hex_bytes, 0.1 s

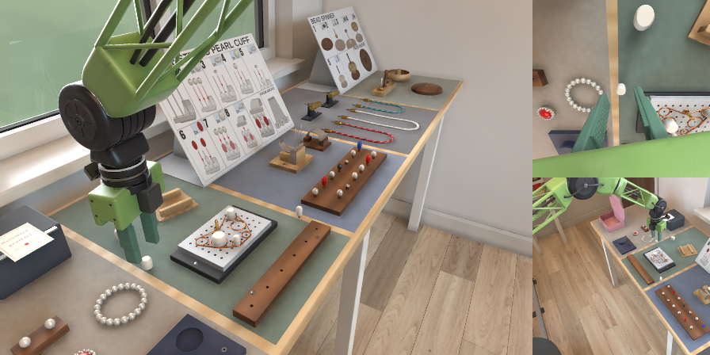R -208 402 461, 0 100 0, 32 0 95, 40. Camera 446, -1 50 86, 100 2 0

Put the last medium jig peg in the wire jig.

7FF800853800800800B93
